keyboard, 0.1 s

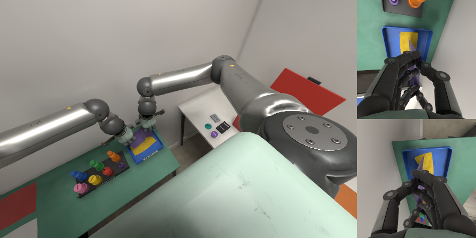R -180 621 382, -23 96 16, 55 26 -79, 0, tips 0 -7 145, 23 -1 145, 0 8 149, -23 -4 145. L -265 624 316, -8 96 25, -59 -25 76, 0, tips 0 7 145, 23 -1 145, 0 -9 148, -23 0 145. Base. Camera 808, 0 82 57, 100 0 0

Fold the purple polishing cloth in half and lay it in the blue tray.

-
